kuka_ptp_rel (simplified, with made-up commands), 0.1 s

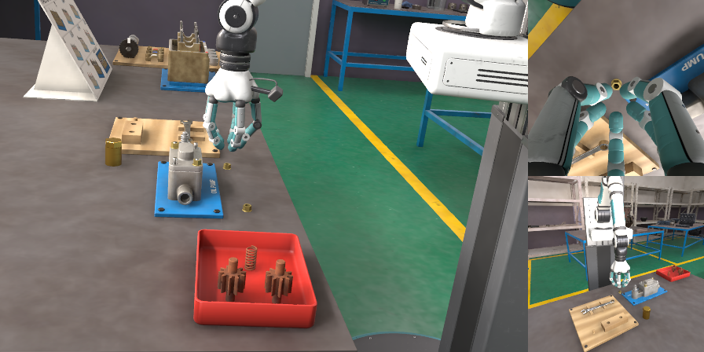R joints 0 40 119 0 21 -11, 502 -2 59, 0 0 -100, 98 18 0, 26, tips 0 -21 147, 20 -7 147, 13 17 147, -12 17 147, -20 -6 147. Torso joints 715. Camera 346 1198 441, 6 -94 -35, -99 -10 9

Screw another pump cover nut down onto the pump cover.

PTP_REL {A1 0.06, A2 1.43, A3 -0.47, A4 -0.01, A5 -0.96, A6 -0.04}
GRIP(26.4)
